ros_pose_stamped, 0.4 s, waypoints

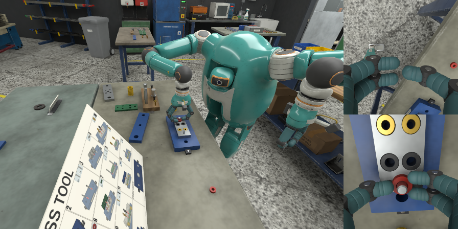R 378 0 39, 3 2 -100, 90 -43 2, 17, tips 0 -17 129, 12 16 130, -12 17 131. L 311 420 177, 0 -1 -100, 100 0 0, 3, tips 0 11 129, 12 -10 131, -12 -10 131. Base. Camera 834 517 553, -51 -65 -57, -80 60 3
right_pose: {position: {x: 0.3783, y: -0.0005, z: 0.0393}, orientation: {x: 0.847, y: 0.532, z: 0.018, w: 0.002}}
right_gripper: {position: 0.0168}
right_thumb: {thumb_x: 0.0000, thumb_y: -0.0171, thumb_z: 0.1288}
right_index: {index_x: 0.0115, index_y: 0.0165, index_z: 0.1301}
right_middle: {middle_x: -0.0115, middle_y: 0.0171, middle_z: 0.1306}
left_pose: {position: {x: 0.3115, y: 0.4197, z: 0.1769}, orientation: {x: 0.708, y: 0.706, z: -0.003, w: 0.000}}
left_gripper: {position: 0.0033}
left_thumb: {thumb_x: 0.0000, thumb_y: 0.0105, thumb_z: 0.1293}
left_index: {index_x: 0.0115, index_y: -0.0096, index_z: 0.1309}
left_middle: {middle_x: -0.0115, middle_y: -0.0101, middle_z: 0.1306}
base: {forward: 0.0000, left: 0.0000, turn_left: 0.000}

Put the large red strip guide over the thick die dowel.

right_gripper: {position: 0.0202}
right_thumb: {thumb_x: 0.0000, thumb_y: -0.0195, thumb_z: 0.1288}
right_index: {index_x: 0.0115, index_y: 0.0190, index_z: 0.1301}
right_middle: {middle_x: -0.0115, middle_y: 0.0196, middle_z: 0.1306}
left_pose: {position: {x: 0.3336, y: 0.4083, z: 0.1738}, orientation: {x: 0.723, y: 0.691, z: -0.003, w: 0.001}}
left_gripper: {position: 0.0300}
left_thumb: {thumb_x: 0.0000, thumb_y: 0.0244, thumb_z: 0.1293}
left_index: {index_x: 0.0115, index_y: -0.0226, index_z: 0.1309}
left_middle: {middle_x: -0.0115, middle_y: -0.0231, middle_z: 0.1306}
base: {forward: 0.0001, left: 0.0000, turn_left: 0.000}
